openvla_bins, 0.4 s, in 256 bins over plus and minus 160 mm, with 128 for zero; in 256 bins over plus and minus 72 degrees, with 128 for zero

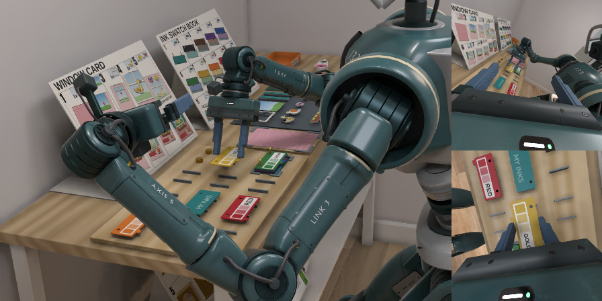R 7 2 1518, -11 99 -1, -93 -10 36, 48. L -116 -63 1082, 31 -30 90, 89 -24 -39, 110. Base. Camera 652, -5 -93 -37

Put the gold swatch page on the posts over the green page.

184 111 166 128 128 128 98 128 128 128 128 128 128 255 128 128 128
